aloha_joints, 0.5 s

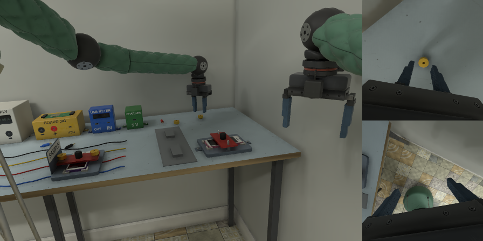R joints 32 39 -42 109 51 -104 45, 700 -238 921, 0 0 -100, 0 -100 0, 110. L joints 56 24 -55 47 55 -81 25, 990 326 806, 0 0 -100, 17 -99 0, 40. Torso joints 836. Base. Camera 113 -374 1131, 69 65 -32, 67 -74 -6
[0.971, 0.415, -0.960, 0.819, 0.953, -1.420, 0.445, 0.36, 0.565, 0.687, -0.729, 1.896, 0.890, -1.818, 0.793, 1.00, 0.836, 0.000, 0.000, 0.000]

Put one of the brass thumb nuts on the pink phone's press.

[0.963, 0.382, -0.959, 0.745, 0.942, -1.374, 0.413, 0.36, 0.565, 0.688, -0.728, 1.897, 0.890, -1.818, 0.793, 1.00, 0.836, 0.000, 0.000, 0.000]
